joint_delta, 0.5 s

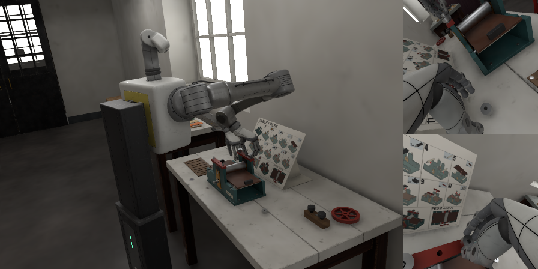R joints 87 32 -99 112 -113 100 -20, 473 -107 191, 2 0 -100, 50 -87 1, 18, tips 15 32 134, 25 66 135, 6 65 135, -11 61 132. L joints 61 45 -94 62 -42 53 75, 607 178 62, 0 0 -100, 25 97 0, 59, tips 12 -13 134, 25 -88 136, 7 -88 136, -12 -89 131. Torso joints 851. Base. Camera -575 -1170 794, 55 77 -31, 79 -61 -11

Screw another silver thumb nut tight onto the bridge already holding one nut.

R505492492515510498520502t500499500i500501500m500501500r500501500 L499500500500500500499499t500500500i500501500m500500500r500500500 B500500500
